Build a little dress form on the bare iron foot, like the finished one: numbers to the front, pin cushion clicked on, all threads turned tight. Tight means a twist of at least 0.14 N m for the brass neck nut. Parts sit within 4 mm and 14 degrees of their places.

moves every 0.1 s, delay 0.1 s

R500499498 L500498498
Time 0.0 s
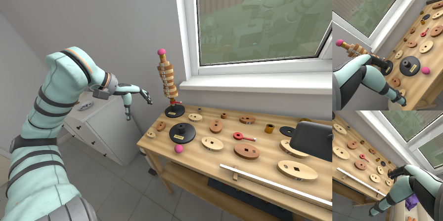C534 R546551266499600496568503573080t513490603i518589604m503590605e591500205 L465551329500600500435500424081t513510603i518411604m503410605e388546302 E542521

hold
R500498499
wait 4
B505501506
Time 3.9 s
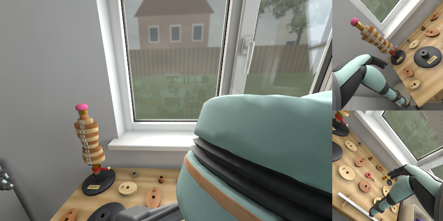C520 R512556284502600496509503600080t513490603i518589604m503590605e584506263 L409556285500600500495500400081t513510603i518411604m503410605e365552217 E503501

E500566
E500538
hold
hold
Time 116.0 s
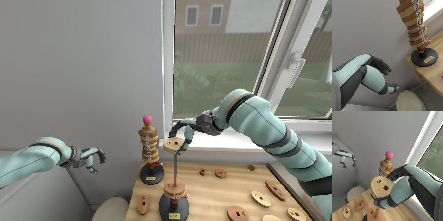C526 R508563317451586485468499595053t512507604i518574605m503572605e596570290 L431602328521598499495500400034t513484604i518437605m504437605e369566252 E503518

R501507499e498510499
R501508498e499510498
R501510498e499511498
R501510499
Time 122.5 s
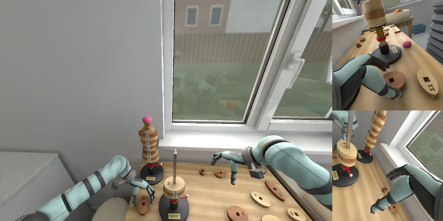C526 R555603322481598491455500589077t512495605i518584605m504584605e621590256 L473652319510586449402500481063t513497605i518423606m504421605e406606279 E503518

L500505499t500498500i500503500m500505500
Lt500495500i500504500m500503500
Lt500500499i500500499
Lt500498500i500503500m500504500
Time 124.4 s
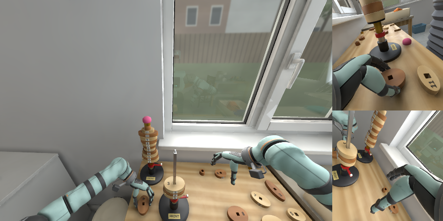C526 R555603322481598491455500589077t512495605i518584605m504584605e621590256 L473654319510586449402500481045t513490604i517433605m503432605e407607278 E503518

hold
hold
hold
L499486499
L500471499500497500500
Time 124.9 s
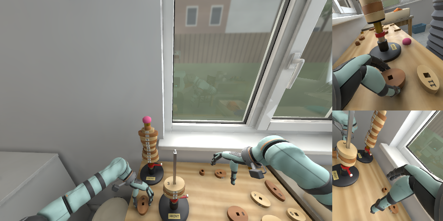C526 R555603322481598491455500589077t512495605i518584605m504584605e621590257 L473654319510586449402500481045t513490604i517433605m503432605e406607278 E503518

L502458499500491500500e485489499
L504450500500484500500
L508445500500479500500
L511443500500476500500
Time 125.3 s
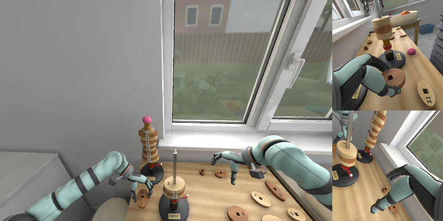C526 R555603322481598491455500589077t512495605i518584605m504584605e621590256 L474638319516586452405500468045t513490604i517433605m503432605e399602277 E503518

L513445500500474499500
L513447500500473499500
L513449500499473499500e491477505
L513449500499473499500e495476509
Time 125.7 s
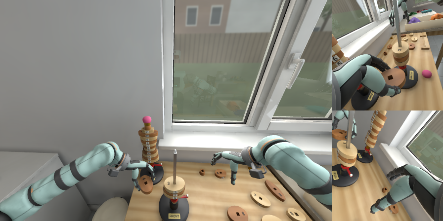C526 R555603322481598491455500589077t512495605i518584605m504584605e621590257 L480614320533586462424500435045t513490604i517433605m503432605e391591277 E503518

L513449500500472499500
L514449500500472499500
L515448500499473499500
L517447500499473499500
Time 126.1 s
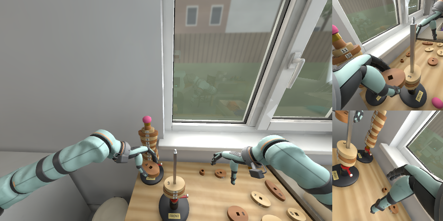C526 R555603322481598491455500589077t512495605i518584605m504584605e621590257 L486592321546586479458500409045t513490604i517433605m503432605e390577283 E503518

L519445500500474499500
L519447499500477499500e531451524
L516457499500483500500
L512468498500489500500
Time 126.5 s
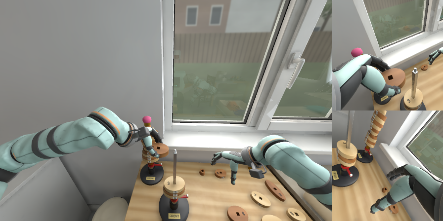C526 R555603322481598491455500589077t512495605i518584605m504584605e621590257 L494569321551586497495500400045t513490604i517433605m503432605e400556293 E503518

L506482498500494499500
hold
hold
L498499499500500500500
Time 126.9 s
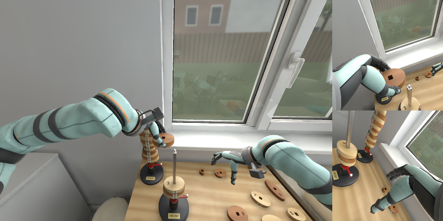C526 R555603322481598491455500589077t512495605i518584605m504584605e620590257 L498561322551586503505500400045t513490604i517433605m503432605e405547296 E503518

L500499498
L507499495t500479496i500513498
L514500492500499501500
L518501490
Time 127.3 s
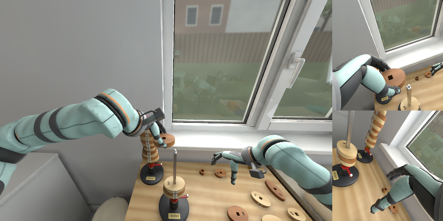C526 R555603322481598491455500589077t512495605i518584605m504584605e621590256 L499561321551586503505500400045t513490604i517433605m503432605e406546296 E503518

L518501490
L513501492
L507502494500500500500
L502504496
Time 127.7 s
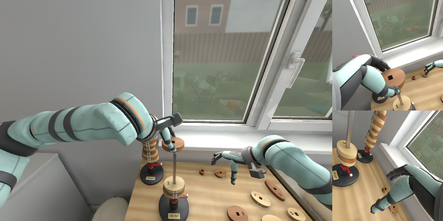C526 R555603322481598491455500589077t512495605i518584605m504584605e620590256 L506562317550586504506500400045t512491604i518433605m503432605e413543299 E503518

L500505498
L499506499
L499508499
L499510498
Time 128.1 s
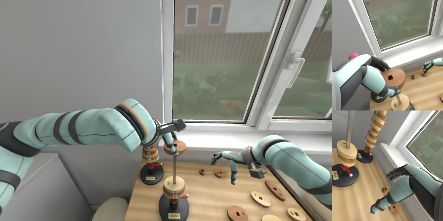C526 R555603322481598491455500589077t512495605i518584605m504584605e621590256 L507565317550586503507500400045t512491604i518433605m503432605e414544300 E503518

L499510498
L499506499
hold
hold
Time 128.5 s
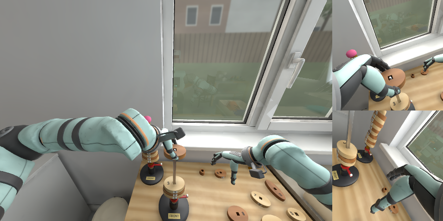C526 R555603322481598491455500589077t512495605i518584605m504584605e621590256 L507569317550586503507500400045t512491604i518433605m503432605e414547300 E503518

hold
L499513498e501515502
L499528498
L499536499
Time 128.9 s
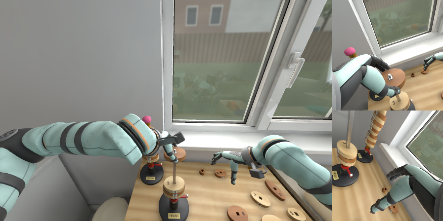C526 R555603322481598491455500589077t512495605i518584605m504584605e620590257 L507573317550586503506500400045t512491604i518433605m503432605e414549301 E503518

L499540498
L498542497
L498542497
L498540497
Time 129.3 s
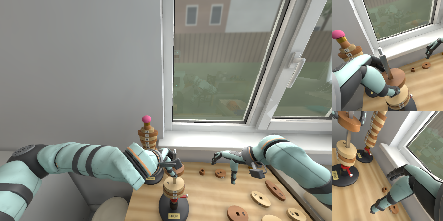C526 R555603322481598491455500589077t512495605i518584605m504584605e620590256 L507591316551586504507500400045t513490604i518433605m503432605e413563300 E503518

L498538497
L498530497
L498520496t500484498i499511499m500507499
L498510496t500495500i500504500m500503500
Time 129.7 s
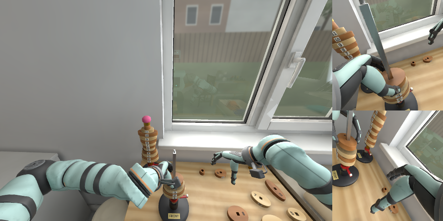C526 R555603321481598491455500589077t512495605i518584605m504584605e620590256 L507606316551586504507500400045t514490604i518432605m504431605e412576298 E503518

Lt499501500i500501500m500501500
Lt499502500i500500499m500500499
Lt499503500i499500500m500499500
Lt500503500i500499500m500499500
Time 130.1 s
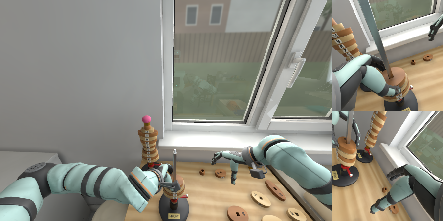C526 R555603321481598491455500589077t512495605i518584605m504584605e621590256 L507608316551586504506500400050t514491604i519428605m504428605e412578297 E503518

Lt500507500i500497500m500496500
Lt500510500i499491500m500490500
Lt499509500i499490500m500489500
Lt499505500i499494500m500495500
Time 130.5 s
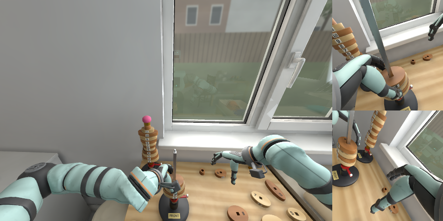C526 R555603322481598491455500589077t512495605i518584605m504584605e621590256 L507608315551586503506500400065t513499605i518421605m504421606e412578297 E503518

Li500499500m500501500
Li500502500m500502500
L499499499i500502500
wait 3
L493486499
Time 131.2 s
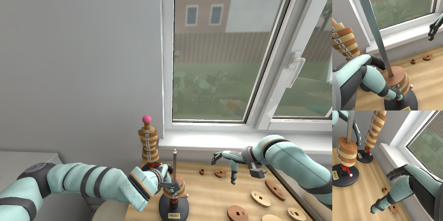C526 R555603322481598491455500589077t512495605i518584605m504584605e621590256 L506608316550586503506500400070t513502604i518420605m504419605e412578297 E503518

L485476499500499500500
L470487498
L458506497500498500500
L461528493500497500500
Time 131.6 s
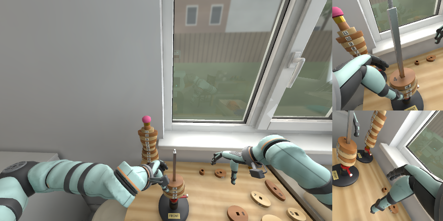C526 R555603322481598491455500589077t512495605i518584605m504584605e620590256 L497604315550586504508500400070t513502604i518420605m504419605e404573295 E503518

L472544488500497500500
L488552481500496500500
L502553475500496500500
L516547469500496500500e520548487
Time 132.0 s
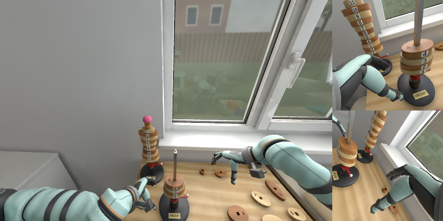C526 R555602322481598491455500589077t512495605i518584605m504584605e621590257 L488623310551586507513500401070t513502604i518420605m504419605e394585283 E503518

L527538465500496500500e532556484
L538520464500497500500e547570471
L545503465500496500500e561573459
L547486469500496500500e570556462
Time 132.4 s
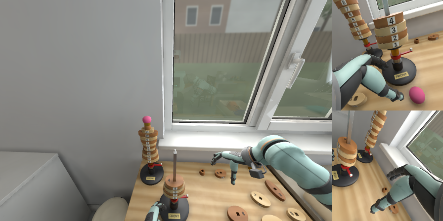C526 R555603322481598491455500589077t512495605i518584605m504584605e621590257 L501637295550586509519500402070t513502604i518420605m504419605e407612274 E503518

L546476473501497500500e573540463
L537475480e563525469
R499499499 L526479486500499499500e545511481
L513487493
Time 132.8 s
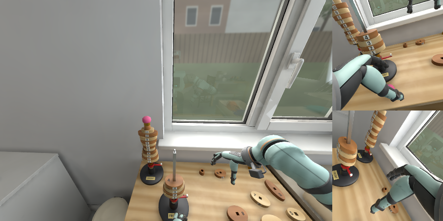C526 R555603322481598491455500589077t512495605i518584605m504584605e620590257 L519628285549586512523500403070t513502604i518420605m504419605e437631258 E503518

hold
L499498499
hold
hold
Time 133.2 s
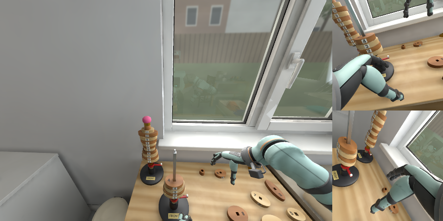C526 R555603322481598491455500589077t512495605i518584605m504584605e620590257 L521627284550586512523500403070t513502604i518420605m504419605e443632255 E503518

B499494498
B498485493
B497474488
B495464484
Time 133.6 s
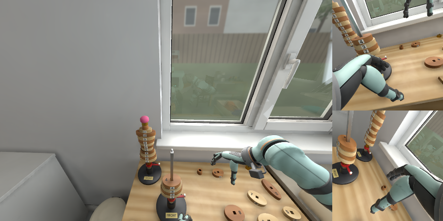C526 R556603322482598491455500589077t512495605i518584605m504584605e621590257 L522627284551585512523500403070t513502604i518420605m504419605e444632255 E503518

B494454480
B493447477
B491442474
B490438472
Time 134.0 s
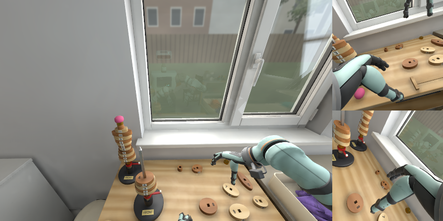C526 R555603322481598491455500589077t512495605i518584605m504584605e617590258 L521627284550586512523500403070t513502604i518420605m504419605e440632255 E503518

B491436471
B491436471
B491437472
B491440474
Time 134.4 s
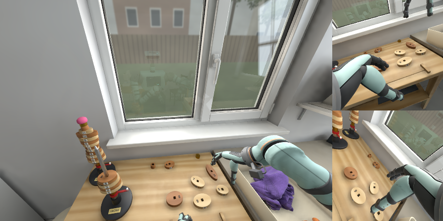C526 R555603322481598491455500589077t512495605i518584605m504584605e616590259 L521627284550586512523500403070t513502604i518420605m504419605e439632255 E503518

B492447477
B494454479
B495462483
B496472488
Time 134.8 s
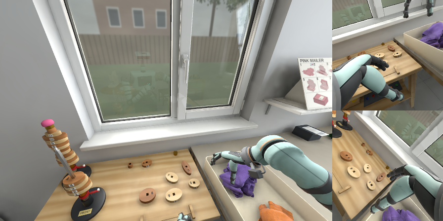C526 R554603322481598491455500589077t512495605i518584605m504584605e616590259 L520627284550586512523500403070t513502604i518420605m504419605e439632256 E503518

B498482492
hold
hold
hold
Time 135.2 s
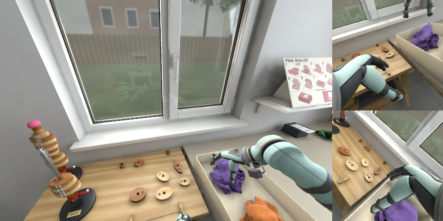C526 R554603322481598491455500589077t512495605i518584605m504584605e618590258 L520627284550586512523500403070t513502604i518420605m504419605e441632256 E503518

hold
hold
hold
hold
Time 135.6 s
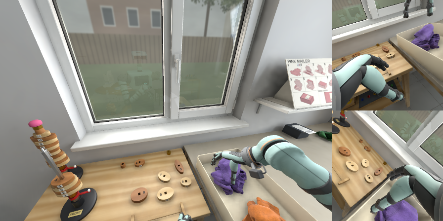C526 R555603322481598491455500589077t512495605i518584605m504584605e620590257 L521627284550586512523500403070t513502604i518420605m504419605e443632256 E503518

hold
hold
L500503514t500495500i500505500m500505500
L502509529
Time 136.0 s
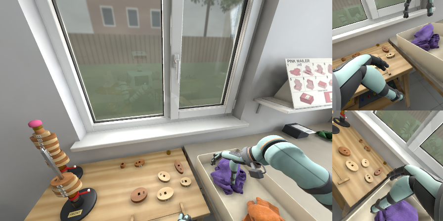C526 R555603322481598491455500589077t512495605i518584605m504584605e620590257 L521627285550586512523500403070t513502604i518420605m504419605e443632256 E503518

L502513541t500499500i500501500m500500499e484482536
L502515549t500493500i500504500m500502499e483477540
L502515553t500499500i500501500m499500500e486476536
L502514553t500494500i500504500m500503500e490476532
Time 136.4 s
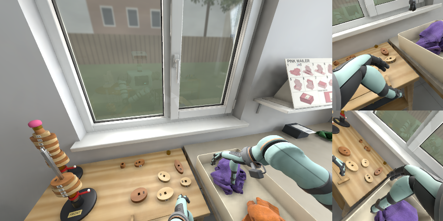C526 R555603322481598491455500589077t512495605i518584605m504584605e620590257 L523634304550586511523500403060t513496605i517425605m504423605e438625269 E503518

L502514553t500502500i500499500m500501501e494477528
L501515552m500501500e498478524
L501516551e502480521
L501515549e506482518
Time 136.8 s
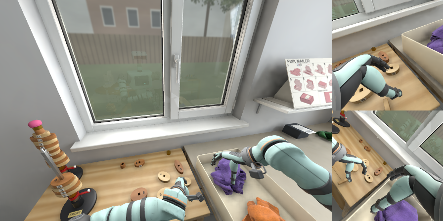C526 R555603322481598491455500589077t512495605i518584605m504584605e620590257 L524641328550586511523500403059t513496605i517425605m503424605e435615281 E503518

L501513539e508486514
L500509528
L499504514
L499500504501500499500
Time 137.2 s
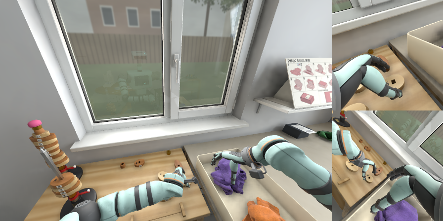C526 R555603322481598491455500589077t512495605i518584605m504584605e620590256 L525646343550586511523500403060t513497605i517425605m503425605e438609287 E503518

hold
hold
L501504498500501500500
L502509498t500496500i500503500m500502500
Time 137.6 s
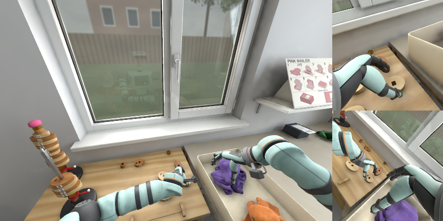C526 R555603322481598491455500589077t512495605i518584605m504584605e620590256 L525647344551585512523500403060t513497605i517425605m503425605e438609288 E503518

L501512498t500499500i500502500
L500512499t500497500i500502500
L499509499t500491500i500506500m500504500
L498505499t500496500i500504500m500504500
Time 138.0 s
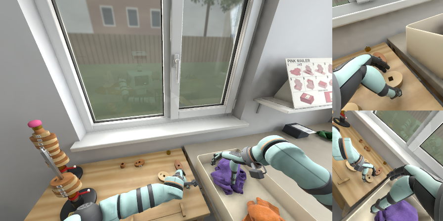C526 R555603322481598491455500589077t512495605i518584605m504584605e620590256 L526653343550586511522500402055t513495605i517427605m503426605e440610286 E503518

L499501499t500494500i500504500
Lt500501500i501500500
hold
Lt500499500i500503500m500503500
L499499499t500496500i500505500m500505500
Lm500505500
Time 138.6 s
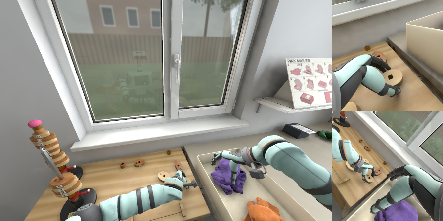C526 R555603322481598491455500589077t512495605i518584605m504584605e620590256 L526654343551586511522500402047t513490605i518431605m503431605e440611286 E503518

Lt500496500i500505500m500505500
Lt500499500i500501500m501500500
Lt500491498i499505499m500502499
Lt501483497i499509498m500504499
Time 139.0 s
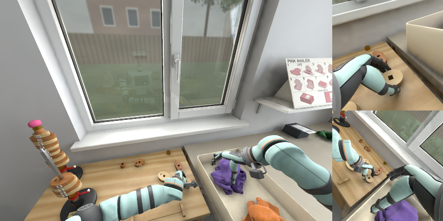C526 R555603322481598491455500589077t512495605i518584605m504584605e620590256 L526654343551586511522500402041t513488605i518435606m504434605e440611286 E503518

Lt501479495i499513497m500507498
hold
Lt502479496i500514498m500508499
hold
hold
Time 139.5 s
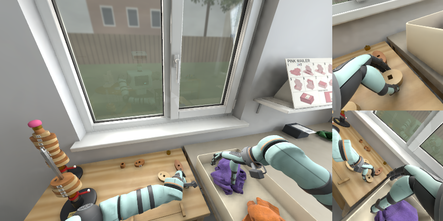C526 R555603322481598491455500589077t512495605i518584605m504584605e620590256 L526654343551586511522500402038t513486604i518436605m503435605e440611286 E503518

hold
L499485499e498494505
L496470499e493491508
L485460498e483490507
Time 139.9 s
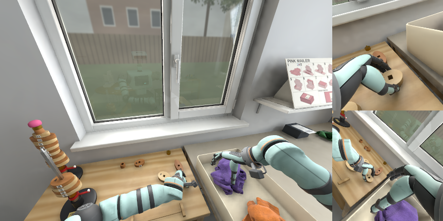C526 R555603322481598491455500589077t512495605i518584605m504584605e620590256 L526652343551586511522500402038t513486605i518436606m503435605e439610287 E503518

L473456496e474490505
L463456495500499500500e466489503
L456458494e462488501
L452460494500499500500e459486498
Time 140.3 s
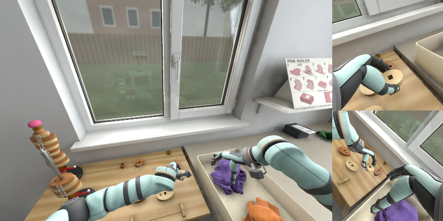C526 R555603322481598491455500589077t512495605i518584605m504584605e620590256 L515634342550585512523500403038t513486605i518436606m503435605e428606289 E503518

L451462495500498500500e459484496
L451463495e459481494
L450463494499499500500e458478492
L450463494499498500500e458474490
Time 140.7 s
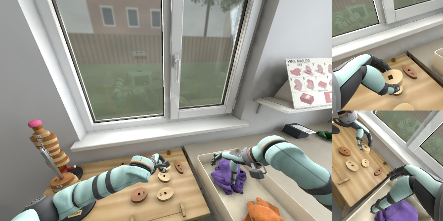C526 R555603322481598491455500589077t512495605i518584605m504584605e621590256 L495618340550585513525500403037t513486605i518436606m503435605e410599287 E503518

L450464495500498501500
L450464495500498501500
L449464494500498500500
L449465493
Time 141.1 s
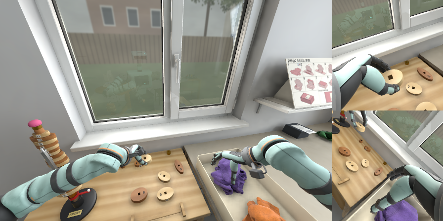C526 R555603322481598491455500589077t512495605i518584605m504584605e621590256 L473602338549586514527500404037t513486605i518436606m503435605e392587281 E503518

L449466493500498500500
L448466493
L448466493499498500500
L448468492e478466459
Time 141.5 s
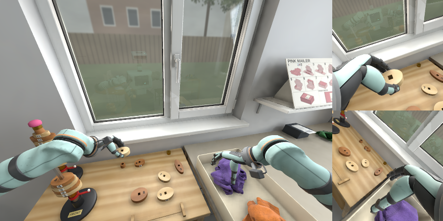C526 R555603322481598491455500589077t512495605i518584605m504584605e621590256 L451588336549586516530500405037t513486605i518436606m503435605e376571266 E503518

L448469491500498500500e482469456
L448469490e487472458
Re498500501 L448469490e492486465
L448471490500499501500e494505476
